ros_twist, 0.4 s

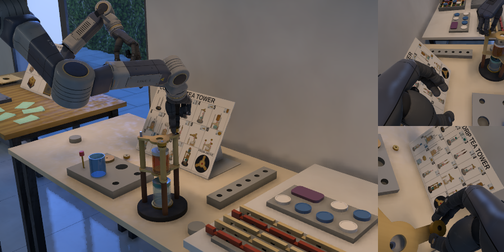R 529 -229 268, 0 0 -100, 38 93 -1, 19, tips 16 29 124, 24 61 126, 6 65 125, -10 41 57, -21 41 52. L 463 159 396, -24 -35 -91, -82 58 0, 32, tips 15 -24 124, 24 -70 125, 6 -70 125, -10 -40 66, -21 -39 60. Base. Camera 130 -1524 772, 31 89 -35, 94 -33 -2

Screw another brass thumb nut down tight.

right_twist: {linear: {x: 0.000, y: 0.001, z: 0.001}, angular: {x: 0.01, y: 0.01, z: -1.70}}
right_gripper: {position: 0.004}
right_thumb: {thumb_x: 0.000, thumb_y: 0.000, thumb_z: 0.000}
right_index: {index_x: 0.000, index_y: 0.000, index_z: 0.000}
right_middle: {middle_x: 0.000, middle_y: 0.000, middle_z: 0.000}
right_ring: {ring_x: -0.002, ring_y: 0.002, ring_z: -0.001}
right_little: {little_x: -0.001, little_y: 0.002, little_z: -0.002}
left_twist: {linear: {x: 0.000, y: 0.000, z: 0.000}, angular: {x: 0.00, y: 0.00, z: 0.00}}
left_gripper: {position: 0.032}
left_thumb: {thumb_x: 0.000, thumb_y: 0.000, thumb_z: 0.000}
left_index: {index_x: 0.000, index_y: 0.000, index_z: 0.000}
left_middle: {middle_x: 0.000, middle_y: 0.000, middle_z: 0.000}
left_ring: {ring_x: 0.000, ring_y: 0.000, ring_z: 0.000}
left_little: {little_x: 0.000, little_y: 0.000, little_z: 0.000}
cmd_vel: {linear: {x: 0.000, y: 0.000}, angular: {z: 0.000}}
